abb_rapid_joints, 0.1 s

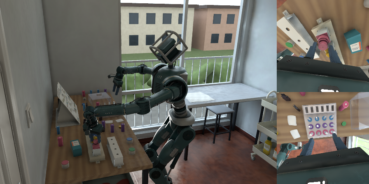R joints 73 69 -67 118 -105 90 26, 444 -317 200, 26 -4 -96, 33 -94 13, 62. L joints 84 44 -91 48 103 -89 67, 564 382 129, -10 -21 -97, 90 -44 0, 40. Torso joints 373. Base. Camera 431 1626 853, -9 -94 -32, -100 10 1
T_ROB_R: MoveAbsJ [72.7,69.4,-67.2,117.7,-104.9,89.8,26.0], vmax, fine, tool0;
T_ROB_R: g_MoveTo 62.3;
T_ROB_L: MoveAbsJ [84.2,43.8,-90.7,48.2,102.8,-88.8,67.3], vmax, fine, tool0;
T_ROB_L: g_MoveTo 40.2;
Set_torso [372.6];
Set_base [0.0,0.0,0.0];

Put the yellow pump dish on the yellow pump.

T_ROB_L: MoveAbsJ [85.6,44.8,-90.5,52.7,102.0,-89.9,68.2], vmax, fine, tool0;
